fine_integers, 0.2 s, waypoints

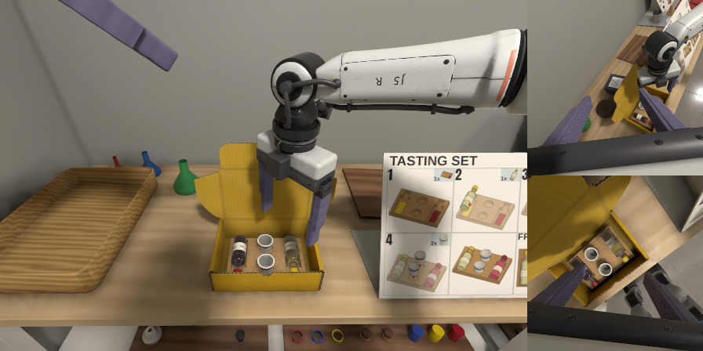R 502 -41 165, 3 0 -100, -73 -68 -2, 108. L 495 149 466, 58 -51 -64, -75 -63 -17, 88. Base. Camera 159 1 500, 83 1 -56, 1 -100 0
50229,-4102,16534,-28658,12516,-357,10792,49518,14866,46629,23761,-12244,12109,8800,0,0,0

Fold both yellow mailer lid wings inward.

50354,-5810,18134,-30162,8134,-320,10192,51240,15314,41574,24130,-14533,10087,4800,1,-3,3
